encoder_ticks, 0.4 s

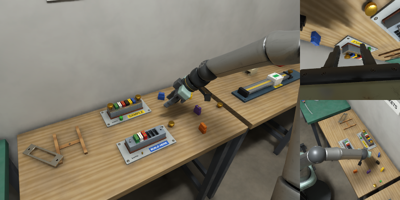R joints 51 35 37 105 25 32 -85, 600 -99 98, 43 42 -80, -69 72 0, 46. Torso joints 494. Camera 83 303 632, 66 -40 -64, -49 -87 3
2628,2448,2474,3245,2329,2410,1076,46,494

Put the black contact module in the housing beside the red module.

2558,2473,2348,3181,2357,2298,1259,46,494
